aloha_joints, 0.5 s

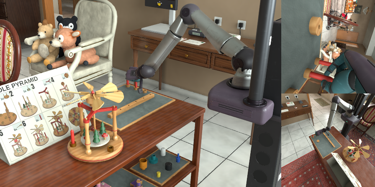R joints 8 63 22 89 43 -51 -105, 726 -33 66, 33 -75 -57, 92 39 2, 2, tips 15 34 124, 16 58 125, 6 44 68, -10 40 60, -21 39 54. Torso joints 675. Base. Camera -473 1353 790, 59 -70 -40, -76 -64 1
[0.132, 1.101, 0.390, 1.553, 0.752, -0.892, -1.825, 0.02, 0.015, 0.034, 0.124, 0.016, 0.058, 0.125, 0.006, 0.044, 0.068, -0.010, 0.040, 0.060, -0.021, 0.039, 0.054, 0.675, 0.000, 0.000, 0.000]

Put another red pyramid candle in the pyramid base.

[0.136, 1.030, 0.400, 1.609, 0.777, -0.872, -1.842, 0.00, 0.015, 0.041, 0.122, 0.017, 0.052, 0.123, 0.006, 0.045, 0.064, -0.010, 0.041, 0.059, -0.021, 0.041, 0.053, 0.675, 0.000, 0.000, 0.000]
